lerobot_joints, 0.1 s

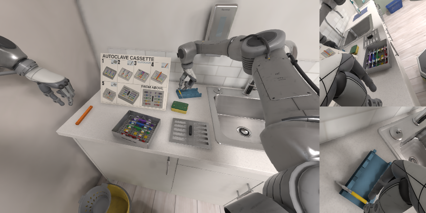R joints 94 57 -108 53 -72 81 -71, 736 -372 67, 5 43 -90, -14 -89 -43, 2, tips 16 37 135, 17 65 136, 7 47 80, -11 44 71. L joints 110 64 -125 77 -15 69 79, 630 233 173, 0 0 -100, 24 97 0, 7, tips 16 -34 134, 17 -67 135, 7 -47 80, -11 -43 71. Torso joints 694. Base. Head -18 41. Camera 139 -25 491, 72 -23 -66, -30 -95 0
{"right_j1.pos": 94.5, "right_j2.pos": 57.3, "right_j3.pos": -108.2, "right_j4.pos": 53.4, "right_j5.pos": -71.7, "right_j6.pos": 80.8, "right_j7.pos": -71.2, "right_grip.pos": 2, "right_thumb_x.pos": 16.2, "right_thumb_y.pos": 36.9, "right_thumb_z.pos": 134.8, "right_index_x.pos": 17.0, "right_index_y.pos": 64.5, "right_index_z.pos": 135.6, "right_middle_x.pos": 6.7, "right_middle_y.pos": 46.5, "right_middle_z.pos": 79.6, "right_ring_x.pos": -11.0, "right_ring_y.pos": 43.9, "right_ring_z.pos": 70.8, "left_j1.pos": 109.6, "left_j2.pos": 64.3, "left_j3.pos": -124.8, "left_j4.pos": 77.5, "left_j5.pos": -15.3, "left_j6.pos": 69.5, "left_j7.pos": 79.0, "left_grip.pos": 7, "left_thumb_x.pos": 15.8, "left_thumb_y.pos": -34.1, "left_thumb_z.pos": 134.5, "left_index_x.pos": 16.8, "left_index_y.pos": -67.5, "left_index_z.pos": 135.2, "left_middle_x.pos": 7.1, "left_middle_y.pos": -47.1, "left_middle_z.pos": 80.2, "left_ring_x.pos": -11.1, "left_ring_y.pos": -43.4, "left_ring_z.pos": 71.2, "t1.pos": 693.8, "forward.pos": 0.0, "left.pos": 0.0, "turn_left.pos": 0.0, "pan.pos": -17.7, "tilt.pos": 40.7}

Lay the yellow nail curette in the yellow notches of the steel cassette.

{"right_j1.pos": 93.7, "right_j2.pos": 56.7, "right_j3.pos": -108.2, "right_j4.pos": 52.6, "right_j5.pos": -72.2, "right_j6.pos": 79.6, "right_j7.pos": -70.9, "right_grip.pos": 3, "right_thumb_x.pos": 16.3, "right_thumb_y.pos": 37.0, "right_thumb_z.pos": 134.8, "right_index_x.pos": 16.9, "right_index_y.pos": 64.5, "right_index_z.pos": 135.6, "right_middle_x.pos": 6.6, "right_middle_y.pos": 46.5, "right_middle_z.pos": 79.8, "right_ring_x.pos": -11.0, "right_ring_y.pos": 43.9, "right_ring_z.pos": 70.8, "left_j1.pos": 109.6, "left_j2.pos": 64.3, "left_j3.pos": -124.8, "left_j4.pos": 77.5, "left_j5.pos": -15.3, "left_j6.pos": 69.5, "left_j7.pos": 79.0, "left_grip.pos": 6, "left_thumb_x.pos": 15.9, "left_thumb_y.pos": -34.1, "left_thumb_z.pos": 134.5, "left_index_x.pos": 16.4, "left_index_y.pos": -66.6, "left_index_z.pos": 135.1, "left_middle_x.pos": 7.1, "left_middle_y.pos": -47.2, "left_middle_z.pos": 80.3, "left_ring_x.pos": -11.1, "left_ring_y.pos": -43.2, "left_ring_z.pos": 70.8, "t1.pos": 693.9, "forward.pos": 0.0, "left.pos": 0.0, "turn_left.pos": 0.0, "pan.pos": -17.6, "tilt.pos": 40.6}
